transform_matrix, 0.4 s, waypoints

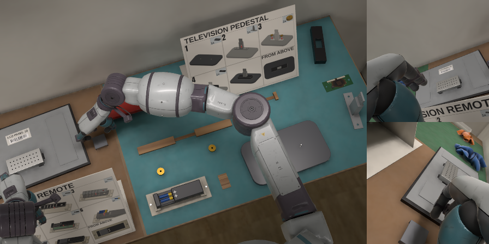R 907 41 54, -1 0 -100, 23 97 -1, 30, tips 24 23 135, 24 93 136, 8 54 93. L 741 330 336, 0 0 -100, -100 0 0, 119, tips 21 14 152, 30 -130 154, 6 -130 154. Base. Camera 156 164 1757, 32 -21 -92, -61 -79 -3
right matrix: -0.974 0.228 -0.014 0.907 0.228 0.974 -0.003 0.041 0.013 -0.006 -1.000 0.054; gripper: 0.030; thumb: 0.024 0.023 0.135; index: 0.024 0.093 0.136; middle: 0.008 0.054 0.093
left matrix: 0.001 -1.000 -0.001 0.741 -1.000 -0.001 0.001 0.330 -0.001 0.001 -1.000 0.336; gripper: 0.119; thumb: 0.021 0.014 0.152; index: 0.030 -0.130 0.154; middle: 0.006 -0.130 0.154
base: 0.000 0.000 0.000

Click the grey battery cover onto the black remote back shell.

right matrix: -0.963 0.270 0.004 0.915 0.270 0.963 0.005 0.042 -0.003 0.006 -1.000 0.033; middle: 0.008 0.054 0.092
left matrix: 0.000 -1.000 0.000 0.741 -1.000 0.000 0.000 0.330 0.000 0.000 -1.000 0.336
